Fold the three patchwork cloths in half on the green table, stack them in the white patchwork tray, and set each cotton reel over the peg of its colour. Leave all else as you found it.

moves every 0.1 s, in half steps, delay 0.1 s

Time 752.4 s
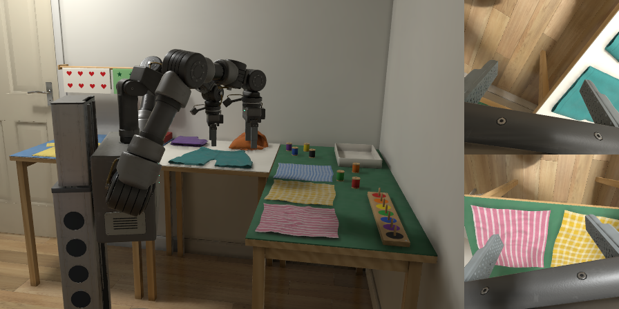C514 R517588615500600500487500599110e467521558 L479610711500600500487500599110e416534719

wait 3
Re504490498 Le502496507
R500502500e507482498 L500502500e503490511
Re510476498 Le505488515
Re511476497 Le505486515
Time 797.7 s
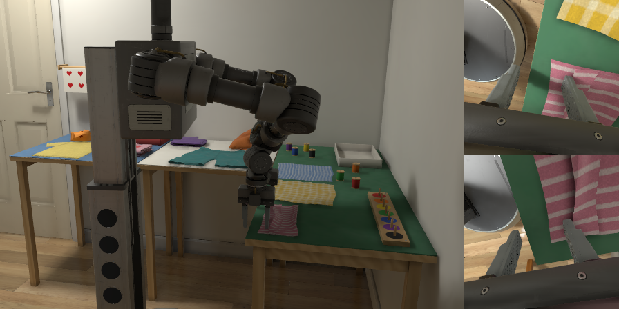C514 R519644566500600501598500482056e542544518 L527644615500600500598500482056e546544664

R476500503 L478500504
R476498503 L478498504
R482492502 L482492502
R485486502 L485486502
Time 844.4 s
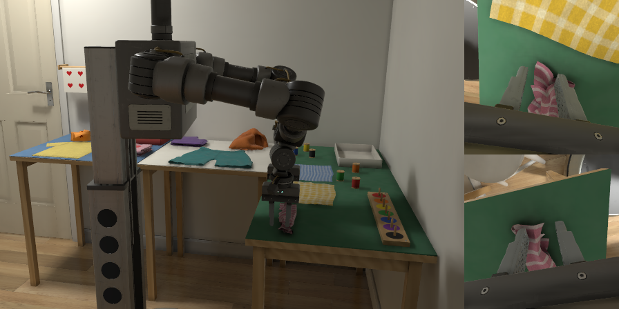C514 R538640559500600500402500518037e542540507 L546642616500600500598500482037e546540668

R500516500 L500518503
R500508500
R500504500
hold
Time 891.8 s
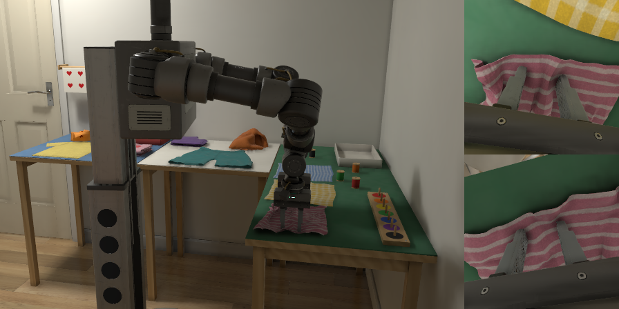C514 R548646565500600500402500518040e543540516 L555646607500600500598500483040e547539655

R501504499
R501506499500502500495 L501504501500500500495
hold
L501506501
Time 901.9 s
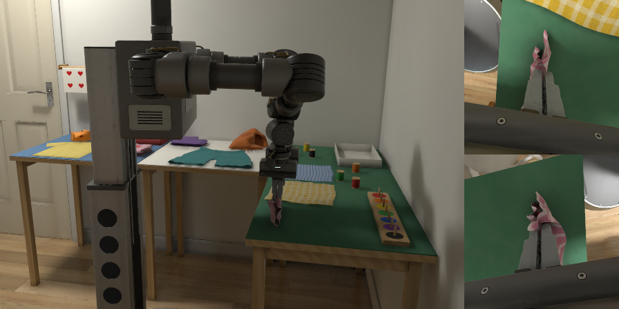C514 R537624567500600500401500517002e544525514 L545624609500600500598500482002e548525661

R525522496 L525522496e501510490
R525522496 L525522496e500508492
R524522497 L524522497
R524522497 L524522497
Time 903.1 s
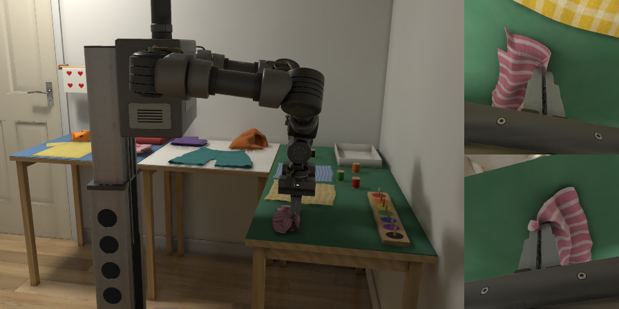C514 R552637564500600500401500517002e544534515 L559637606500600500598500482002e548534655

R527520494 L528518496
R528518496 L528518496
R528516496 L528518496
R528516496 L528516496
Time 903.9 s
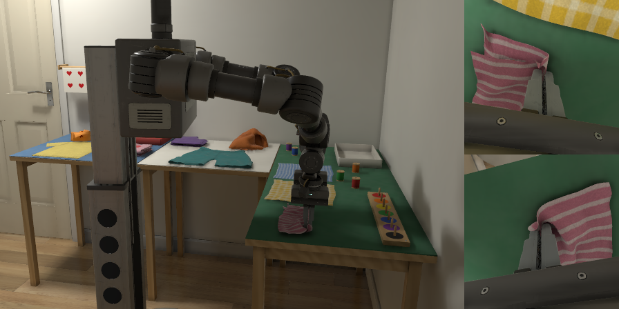C514 R561643563500600500401500517002e543538517 L568643605500600500598500482002e547538650

hold
hold
hold
R507500498500500500512 L507500498500500500512
R515500498500502500538 L515498498500500500538
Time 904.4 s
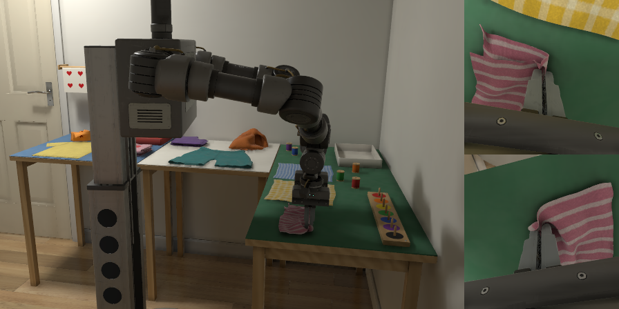C514 R561643563500600500401500517002e543538517 L569644605500600500598500482002e547538650

R525498496 L525498496
R529498494 L532496494
R532490494501500499500 L532490494
R528484496 L528482496
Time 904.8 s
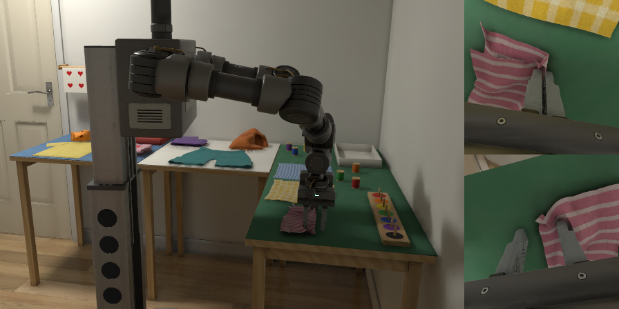C514 R567643561500600500402500518040e543538517 L574643604500600500598500482007e547538646

R518472498e506472502 L518474498
R508466500e506470500 L508468500e504472501
R501464501 L501464501
R497462500 L499462501
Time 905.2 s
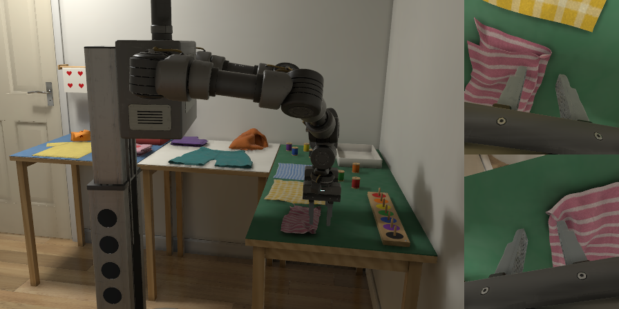C514 R569637561500600500402500518040e544533517 L577637603500600500598500482040e548534646

R493466499 L493464502
R487466499500500500504 L487466502500500500504
R483470501 L483468504
R479470503500500500506 L481470507
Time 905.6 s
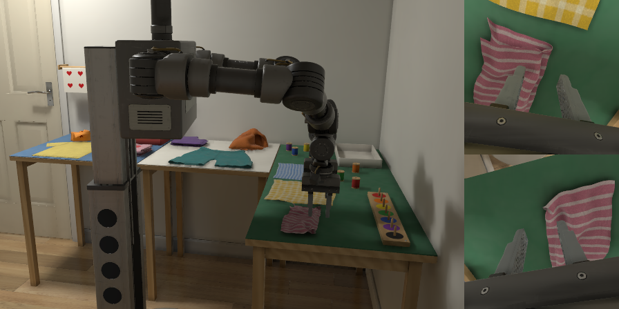C514 R567631561500600501402500518044e544528514 L575631604500600500598500482044e548529649

R477470501 L478472507
R476472500 L479470505500500500504
R479472500 L478472507
R479472500499500501504 L478472507
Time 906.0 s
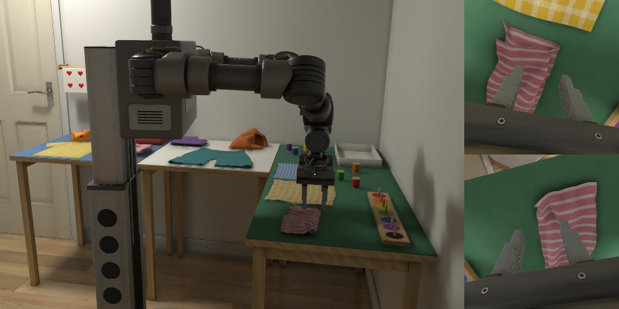C514 R563625561501600500402501518046e544525512 L571625605500600500598500482048e549525653

R477470501 L479472505
R477470501 L481470507500500500504
R477470501 L479472508
R479472500500500500505e498474493 L479470505500500500503
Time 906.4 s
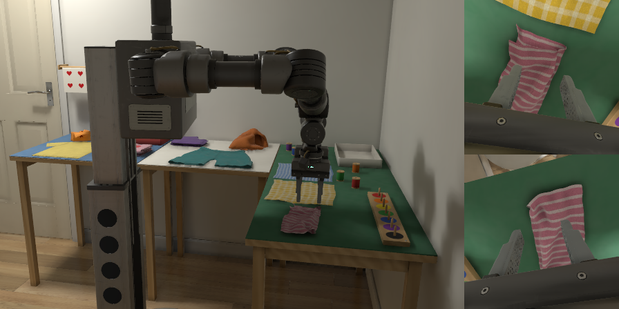C514 R559620562500600500402500518050e544521511 L567620606501600500598500482052e549521657

R476472500 L479472505
R479472500 L479472505e498474514
R483476501 L483478507
R489484501 L486484504
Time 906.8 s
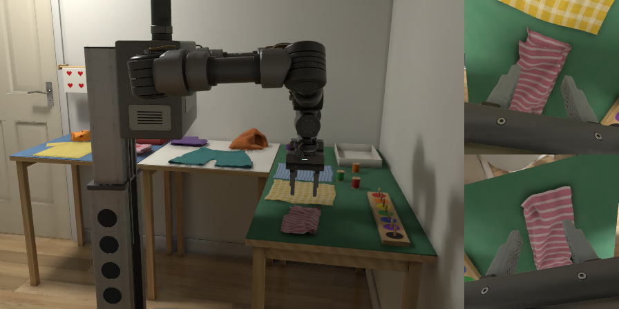C514 R555614562500600500402500518055e543516509 L563614607501600500598499482055e548517659

R492492500 L493492502
hold
hold
hold
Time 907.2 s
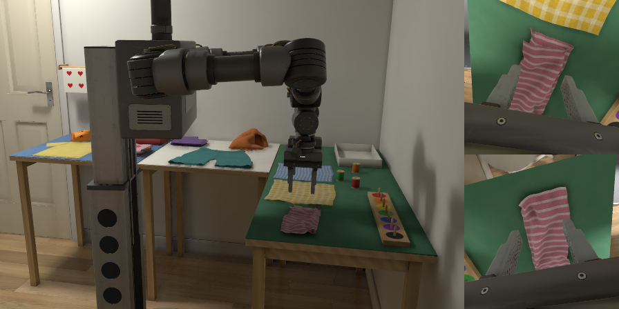C514 R554613562500600500402500518055e543515509 L562613608500600500598500482055e548516660

R500500500
B500500502
B500500507
B500500515
B500500524
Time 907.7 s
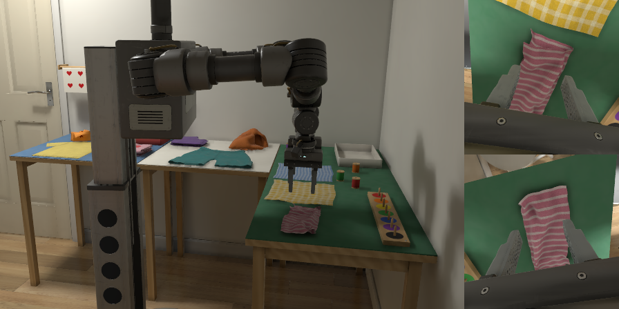C514 R554613564500600500401500516055e545515511 L562613610500600500599500484055e547516662

L499500504 B500500532
R500500503 B500500539
B500500546
B500500553
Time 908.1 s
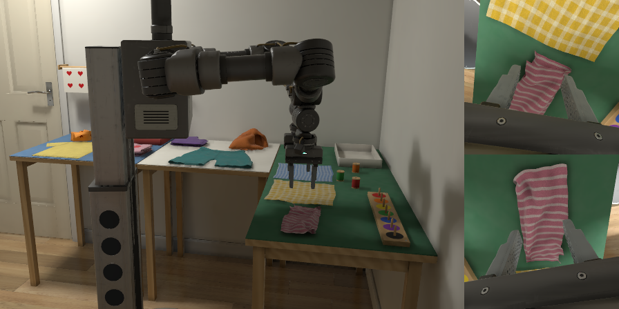C514 R556614575500600500400500507055e550515520 L559613622500600500600500493055e541516670

R499498501 L499500501 B500500560
B501500564
B501500569
B501500575
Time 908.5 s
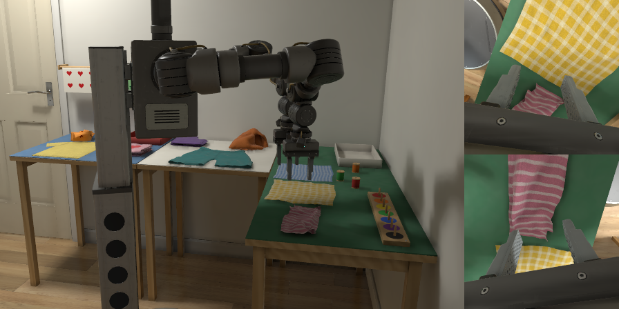C514 R556613600500600500401500487055e562515547 L550614647500600500599500514055e520516692

R499500501 B500500579
R499500501 L499498501500498500500 B501500581
B501500583
B501500587
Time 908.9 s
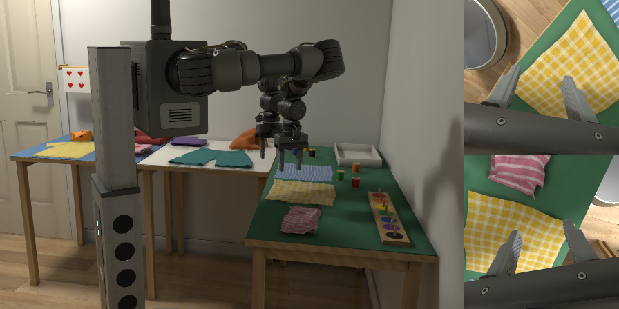C514 R550613628500600500407500464055e568516578 L533613672500600500593500537055e494516709

R500500500 B500500588
B501500587
B501500586
L499500499 B501500585
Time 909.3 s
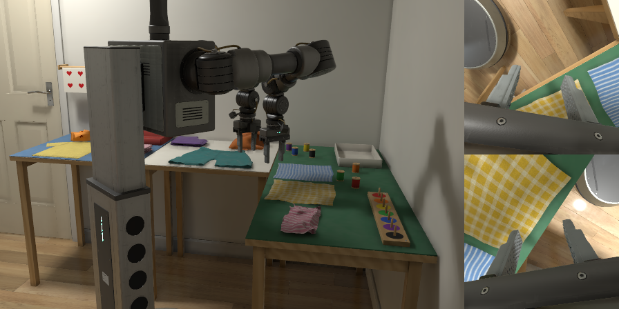C514 R538613653500600500417500444055e568516604 L512613692500600500582500557055e470516718

B501500582
B501499580
B500499576
B500499570
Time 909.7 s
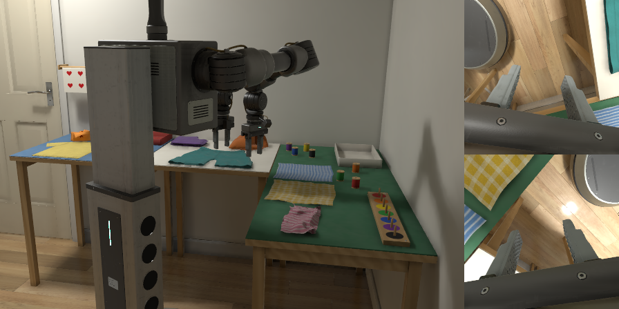C514 R518614679500600500435500424055e557516643 L482614709500600500564500577055e430516723

L500498497 B501499565
B501499559
B501499556
B501499547
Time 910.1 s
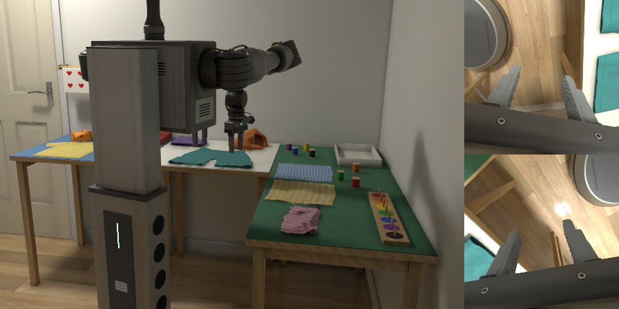C514 R500614692500600500449500414055e546516664 L460614715500600500550500587055e406516720

R501500499 L501500499 B501499540
B500499533
L503500500500502500500 B500499525
L503498500 B501499516
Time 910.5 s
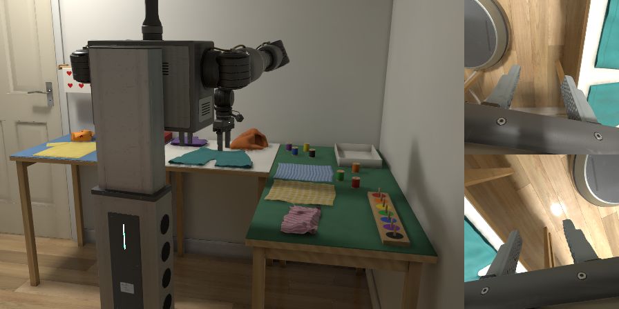C514 R490614698500600500457500409055e539516673 L448614717500600500541500591055e395516717

R503498497 L503498500 B501499508
R503500500 B504499503
B511499501
B522499502
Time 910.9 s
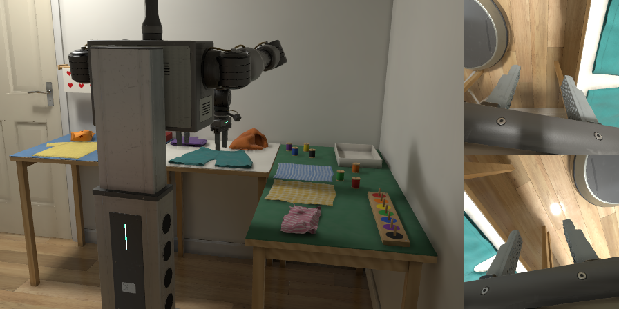C514 R490613699500600500458501409055e538516677 L447613719500600500541500591055e393516718

B533500507
B544500511
B552501511
B559501511
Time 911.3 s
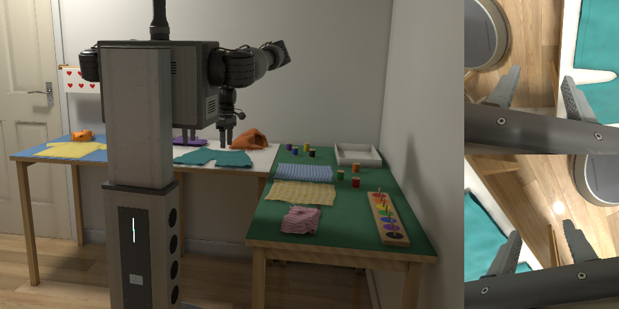C514 R495613716500600500458500409055e543516693 L452613735500600500541500591055e398516735

B563501510
B566502508
L501500499 B569502508
B567502507
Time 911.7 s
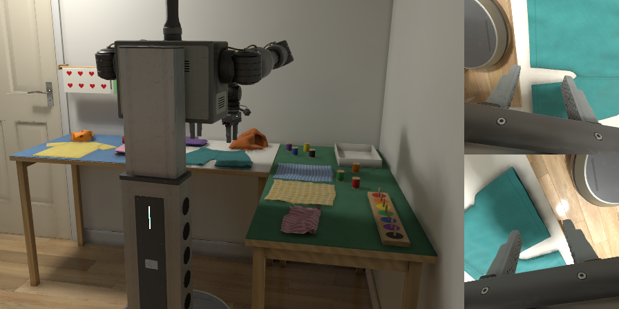C514 R501613743500600500460500409055e549516720 L458613762500600500540500592055e404516760

B564502504
B558502504
B552502502
B543502500
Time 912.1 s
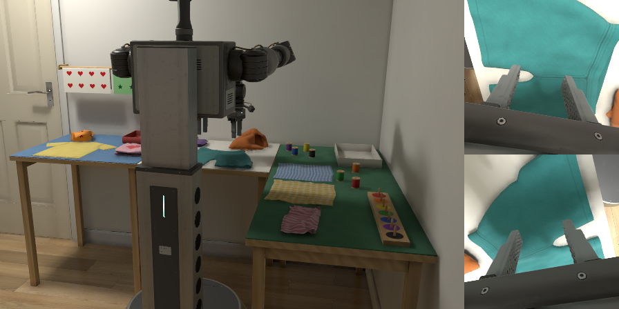C514 R506614768500600500461500408055e555516746 L463614786500600500539500592055e409516784

B534502499
B522502498
R500496494 B511502497
B503502494
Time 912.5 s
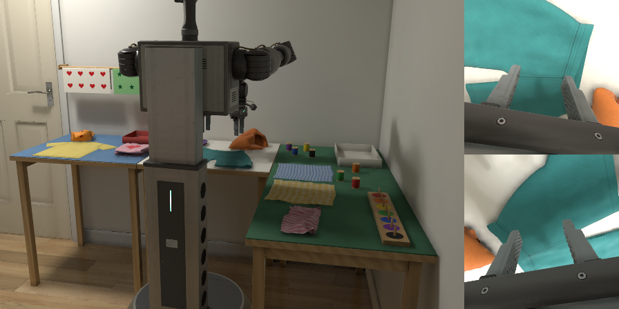C514 R508614779500600500461500408055e557516756 L465614797500600500539500592055e411516794

B500502490
B499501484
B499501477
B500501470
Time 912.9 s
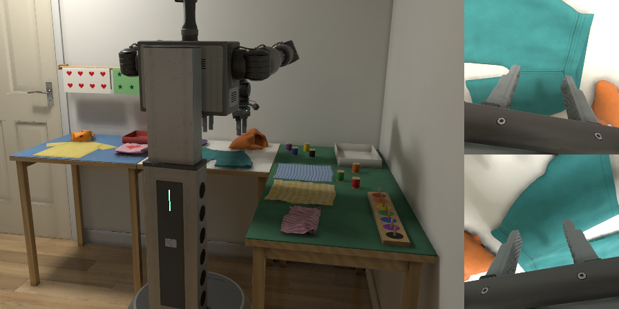C514 R513613775500600500457500410055e561515751 L471613795500600500543500590055e417516795

R501500499 L503500500 B501501462
B500502455
R503500497 B500502449
B500501443
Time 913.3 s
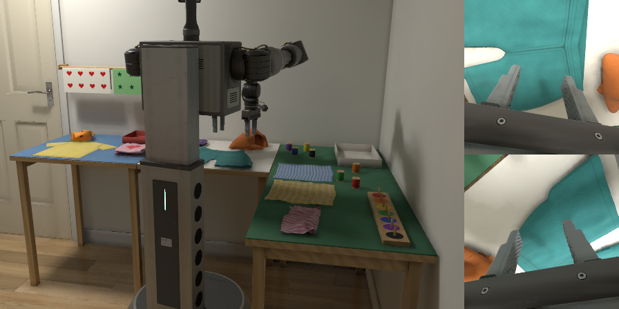C514 R524613768500600500447500415055e568515742 L485614793500600500552500585055e428516798

B500502437
B500502432
L501500499 B500502428
B501502424
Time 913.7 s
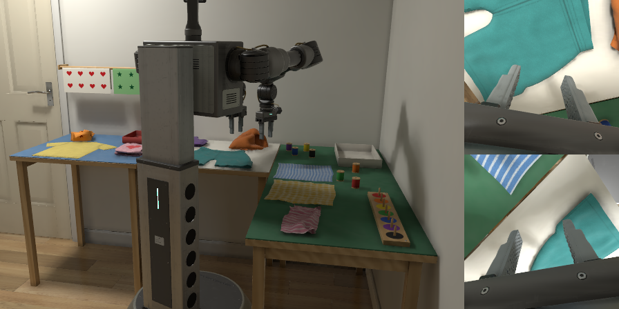C514 R544614751500600500431500428055e582516713 L511614784500600500569500572055e459516801

B501502419
L501498499 B501502417
R501500499 B501502414
B501502414
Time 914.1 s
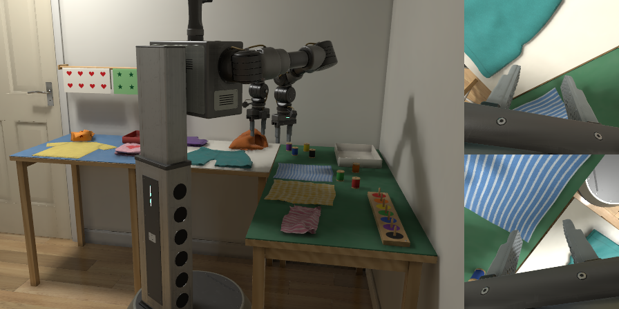C514 R562614727500600500415500447055e590516681 L538614767500600500585500553055e492516796

B501502414
B501502412
R499498499 B501502414
B501502414
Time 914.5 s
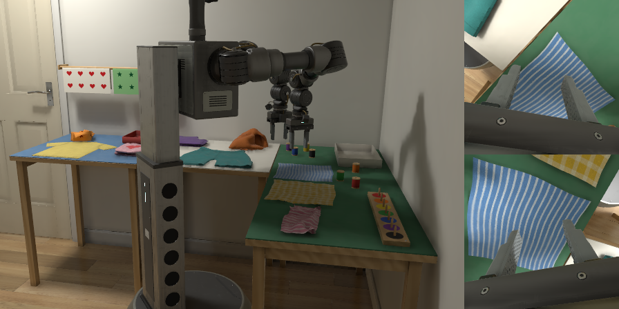C514 R574614698500600500405500470055e589516647 L560613743500600500595500531055e523516782

B501502416
B501502420
B501502424
B502502428
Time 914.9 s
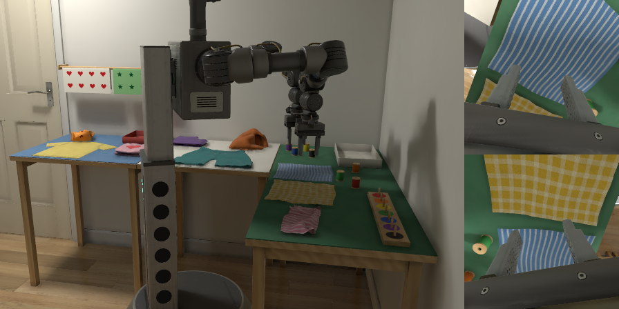C514 R578613672500600500400500491055e583515622 L573613719500600500600500510055e543516768

B502502432
R500500503 B502502435
B502502441
L499500501 B502503446
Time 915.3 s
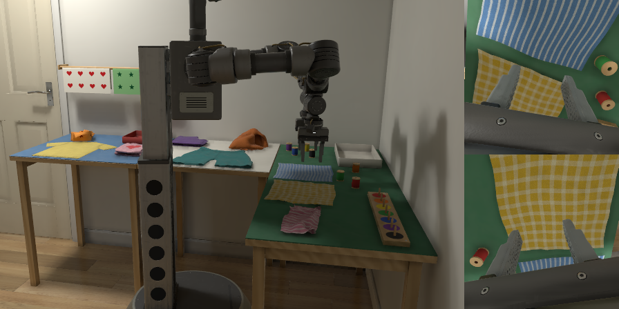C514 R576613648500600500401500510055e571515598 L581613695500600500600500490055e561516748

B502503453
B502503460
B502503468
R500500503 L500500503 B502503475
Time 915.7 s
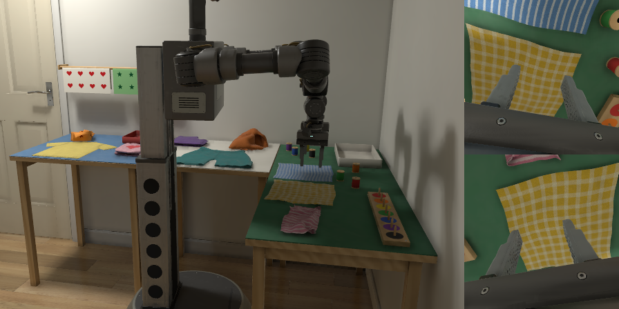C514 R573613632500600500403500524055e559516580 L584613677500600500597500477055e573516730

B501503482
R500500503 B501503490
hold
hold
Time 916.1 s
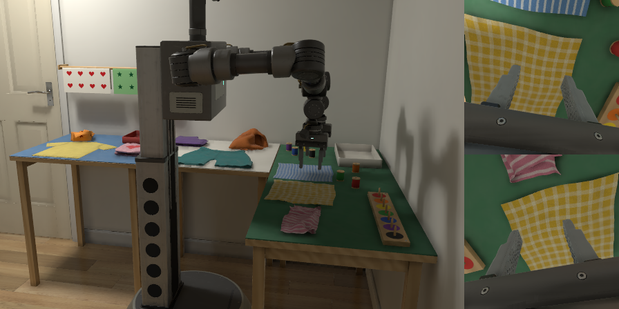C514 R572613628500600500404500527055e556516577 L584613673500600500596500473055e575516726

L500500503
hold
hold
hold
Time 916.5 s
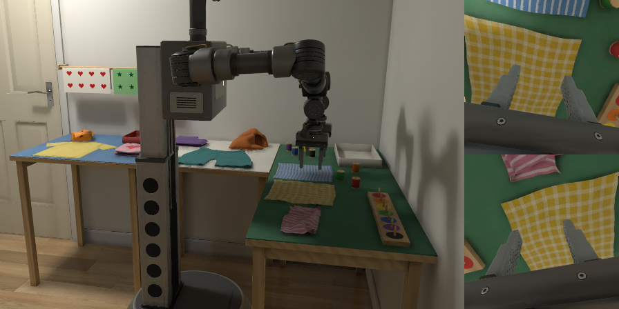C514 R572614628500600500404500527055e556516577 L584614673500600500596500473055e575516726

R496512502 L493512502 B500500500
R489526503 L488528505
R482544505 L479546508
R478554507 L476556508
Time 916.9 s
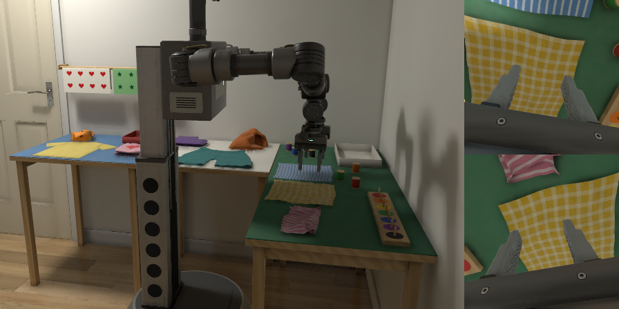C514 R570618628500600500404500527055e556519577 L582618674500600500596500473055e576519727

R476562508500498500500 L474562509
R476562508 L474562509
R478564507 L474562509
R479564505 L476564508
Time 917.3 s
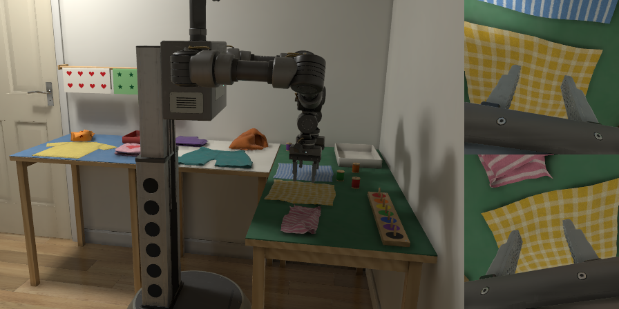C514 R566630630500600500404500526055e557529579 L578630676500600500596500473055e576528727

R482566505e498548511 L481566507e497546495
R486564504e498544511 L485564505500498500500e495542493
R490554502e496540510 L492552503
R494538500e498526506 L496538502
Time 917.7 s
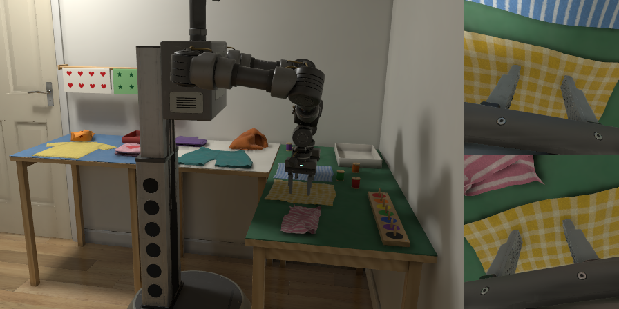C514 R563642631500600500404500526055e557537581 L575642677500600500597500474055e575537726

R499520501e499512504 L500520500
R500508500e499508499
Re498504496 L500500500
hold
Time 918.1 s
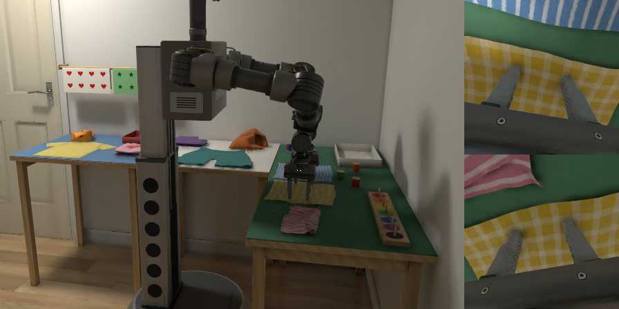C514 R563644631500600500404500526055e556540582 L575644677500600500597500474055e574539726

hold
R500500500
R500502500 L500502500
R500506500 L500504500
R499506501 L500506500
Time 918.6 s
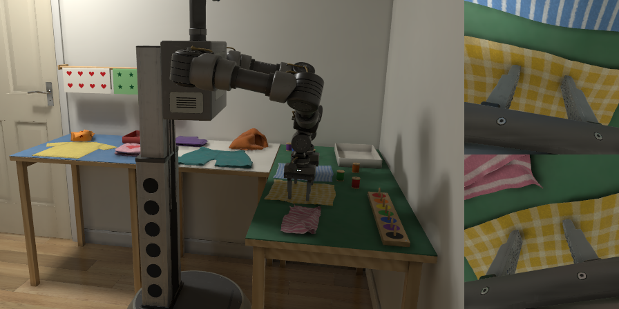C514 R563645631500600500404500527055e556540582 L575645677500600500597500474055e574539726

R500506500 L500506500
R500504500 L500506500
R500506500 L499506499
L499506499
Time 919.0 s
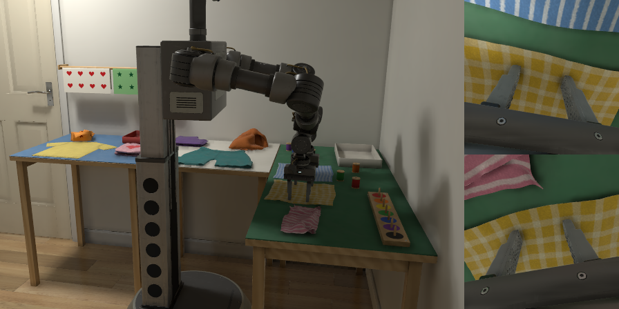C514 R563646631500600500404500527055e556541582 L575646677500600500597500474055e574540726

R500506500 L499506499
hold
R500506500500500500496 L499506499500500500496
hold
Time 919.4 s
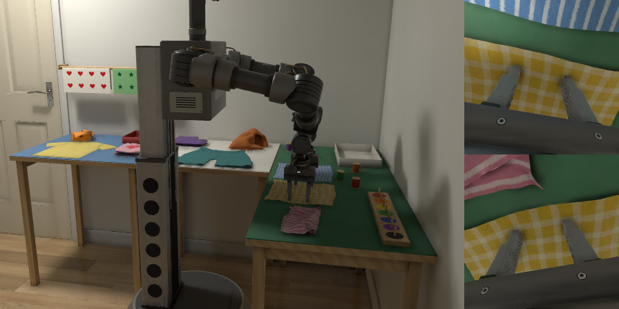C514 R563646631500600500404500526055e556541582 L575646677500600500597500474055e574540725

L499504499
R500504500 L500504500
R500504500500500500495 L500504500499500501496
hold
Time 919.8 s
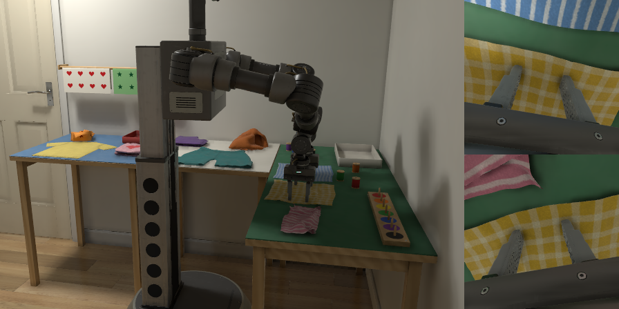C514 R563646631500600500404500526048e556541582 L574646677500600500597500474048e574540726

L500506500
hold
R501506499500500500495 L500504500500500500495
hold
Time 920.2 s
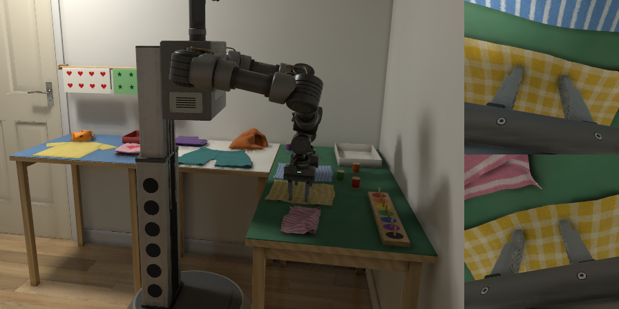C514 R563646631500600500404500526044e556541582 L574646677500600500597500474044e574540726

R501504499
hold
R501504499500500500496 L500506500500500500495
hold
R500506500 L500504500
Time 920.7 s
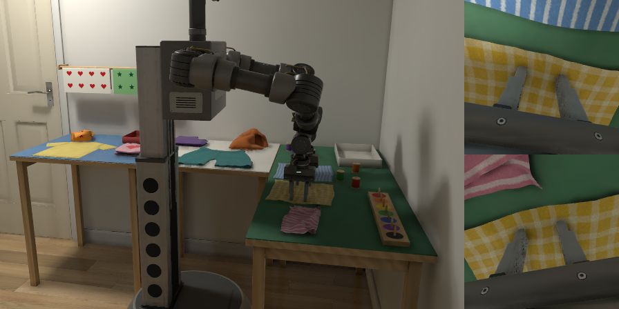C514 R563646631500600500404500526040e556541582 L574646677500600500597500474040e574540726

hold
R500506500500500500495 L500506500500500500496
R500504500
hold
